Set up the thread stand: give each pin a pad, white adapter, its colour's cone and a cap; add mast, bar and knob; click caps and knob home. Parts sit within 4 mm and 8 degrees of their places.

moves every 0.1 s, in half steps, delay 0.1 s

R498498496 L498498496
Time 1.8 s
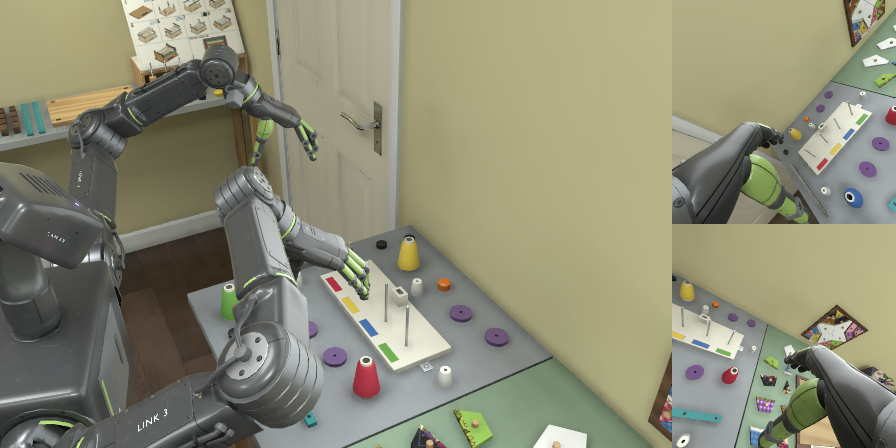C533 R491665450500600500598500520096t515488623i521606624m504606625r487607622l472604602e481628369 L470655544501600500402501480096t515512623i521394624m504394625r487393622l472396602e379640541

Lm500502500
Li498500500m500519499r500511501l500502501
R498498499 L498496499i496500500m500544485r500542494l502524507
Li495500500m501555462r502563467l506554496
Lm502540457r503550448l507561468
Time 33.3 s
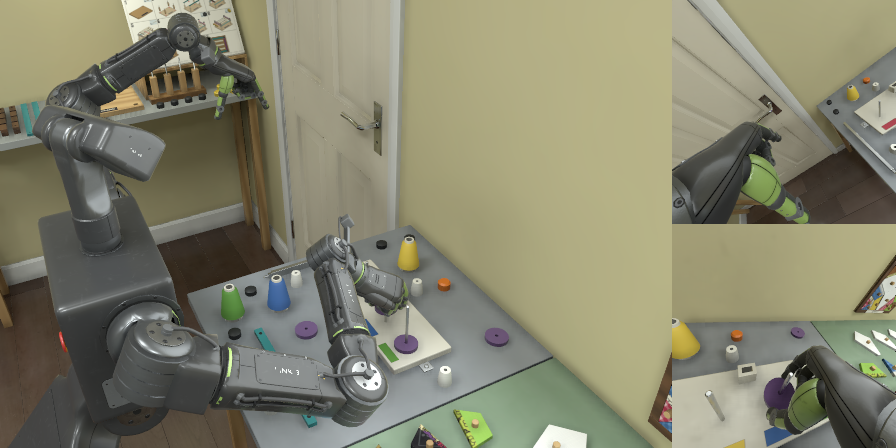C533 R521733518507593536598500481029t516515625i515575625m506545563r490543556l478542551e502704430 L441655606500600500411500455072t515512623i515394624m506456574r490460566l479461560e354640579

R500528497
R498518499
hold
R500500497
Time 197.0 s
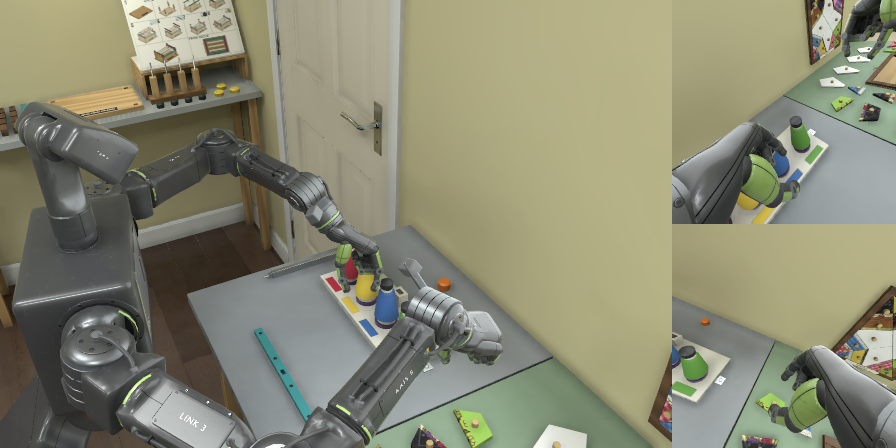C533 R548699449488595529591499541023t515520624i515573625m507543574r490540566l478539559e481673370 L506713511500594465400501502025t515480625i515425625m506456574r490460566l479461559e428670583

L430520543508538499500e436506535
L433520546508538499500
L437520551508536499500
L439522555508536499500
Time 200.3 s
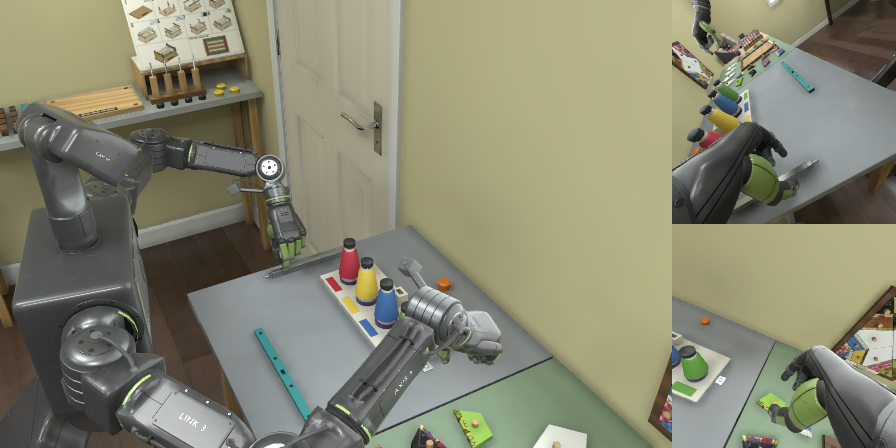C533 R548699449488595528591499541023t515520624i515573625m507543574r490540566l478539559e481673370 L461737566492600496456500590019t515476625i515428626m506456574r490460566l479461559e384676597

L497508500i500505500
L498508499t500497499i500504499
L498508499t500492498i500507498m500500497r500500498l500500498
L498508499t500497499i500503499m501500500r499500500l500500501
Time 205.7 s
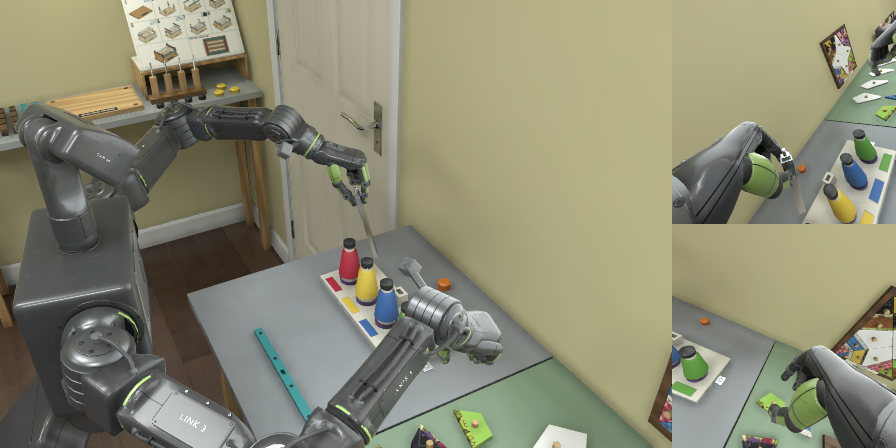C533 R548699449488595528591499541023t515520624i515573625m507543574r490540566l478539559e481673370 L511680541533594487406533503000t516465624i516445626m507455563r490457556l478459551e412657590

L544486441500460500500
L543486442501460498500
L542488441501462498500
L539492445501464498500e578470428
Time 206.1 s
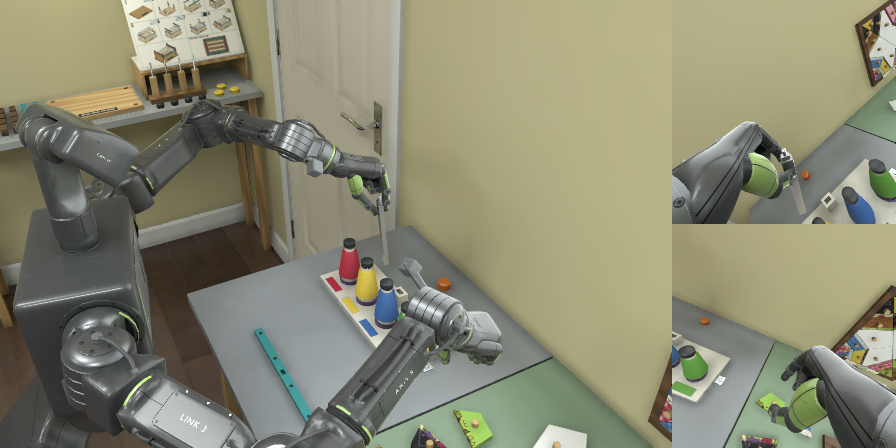C533 R548699449488595528591499541023t515520624i515573625m507543574r490540566l478539559e481673370 L520678530535594496408534479000t516465624i516445626m507455563r490457556l478459551e426653582

L531496456500472500500
L523498467500480500500t500487496
L513504482500486500500
L504508491
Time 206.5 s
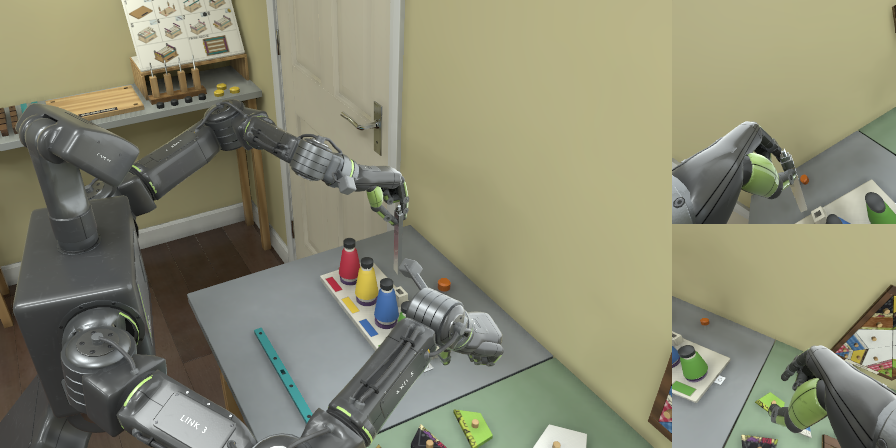C533 R548699449488595529591499541023t515520624i515573625m507543574r490540566l478539559e481673370 L528677520535593503415534460000t516465624i516445626m507455563r490457556l478459551e439648569

hold
hold
hold
hold
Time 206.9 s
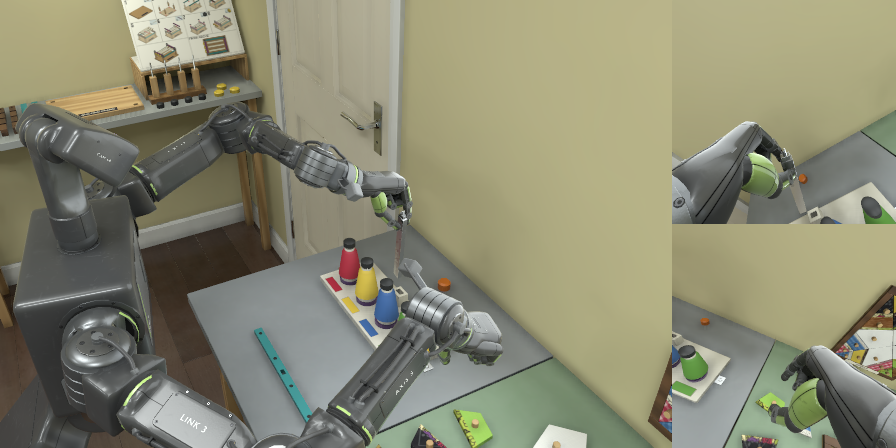C533 R548699449488595529591499541023t515520624i515573625m507543574r490540566l478539559e481673370 L529679518535593504416534458000t516465624i516445626m507455563r490457556l478459551e441648567

hold
hold
hold
hold
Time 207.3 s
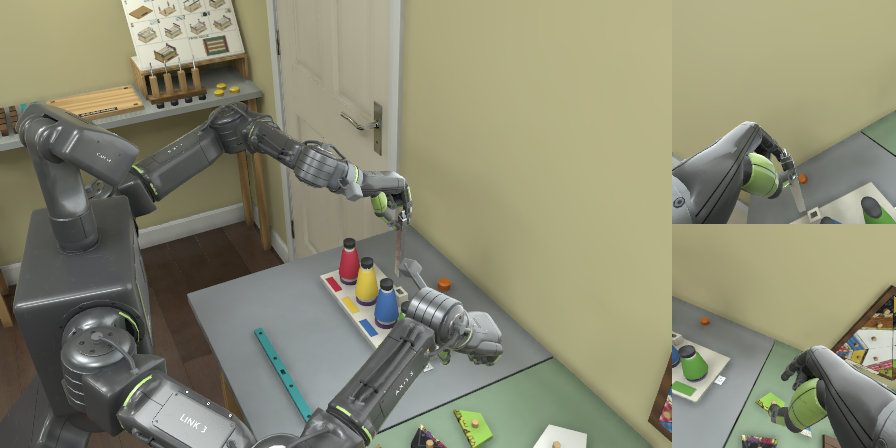C533 R548699449488595529591499541023t515520624i515573625m507543574r490540566l478539559e481673370 L529679518535593504416534458000t516465624i516445626m507455563r490457556l478459551e441648567

hold
hold
hold
L498498503
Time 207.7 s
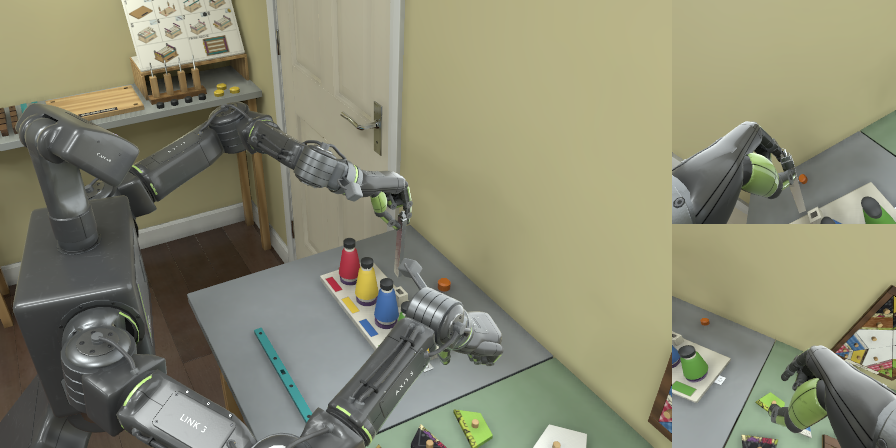C533 R548699449488595529591499541023t515520624i515573625m507543574r490540566l478539559e481673370 L529679518535593504416534458000t516465624i516445626m507455563r490457556l478459551e441648567

L497498505
hold
hold
hold
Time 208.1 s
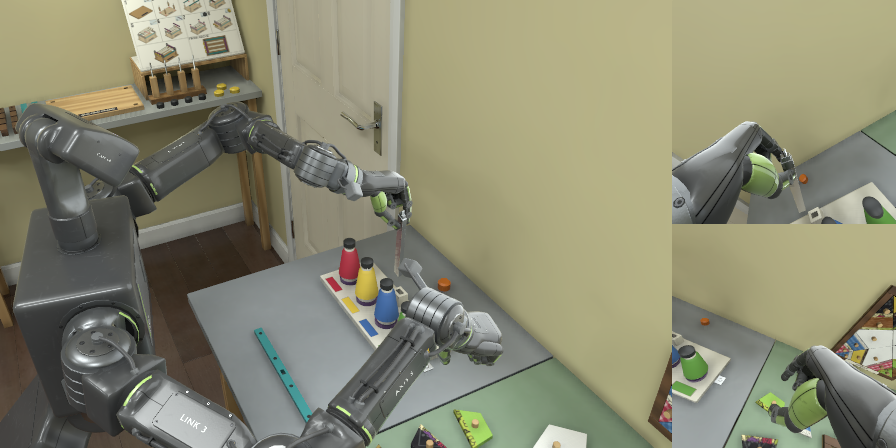C533 R548699449488595529591499541023t515520624i515573625m507543574r490540566l478539559e481673370 L529679519535593504416534458000t516465624i516445626m507455563r490457556l478459551e441649567

L501506496
L503516490
L503522490
L502524494
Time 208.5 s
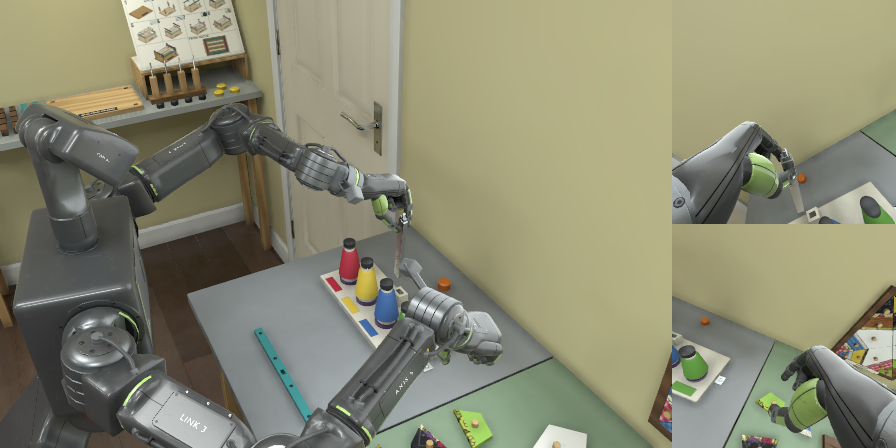C533 R548699449488595529591499541023t515520624i515573625m507543574r490540566l478539559e481673370 L529681517535593504416534458000t516465624i516445626m507455563r490457556l478459551e443650566

L498522499
L497514500501500498500
L496506502
hold
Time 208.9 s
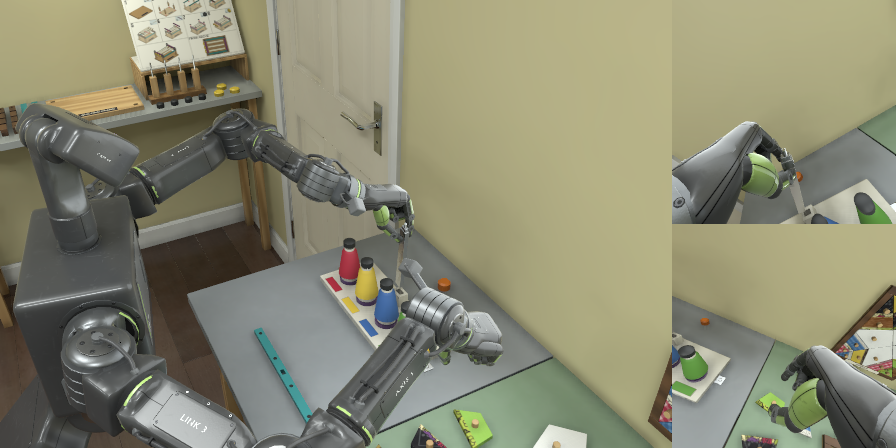C533 R548699449488595529591499541023t515520624i515573625m507543574r490540566l478539559e481673370 L530686517536593505416534458000t516465624i516445626m507455563r490457556l478459551e443652566

hold
L497496500
hold
L497500500
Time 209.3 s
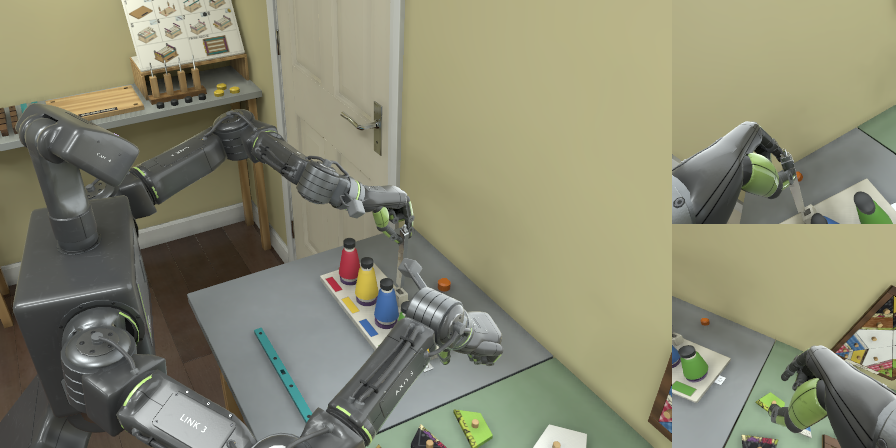C533 R548699449488595529591499541023t515520624i515573625m507543574r490540566l478539559e481673370 L530686517536593505416534458000t516465624i516445626m507455563r490457556l478459551e443652566

L497504500
L497506500
L497506500
L496506502
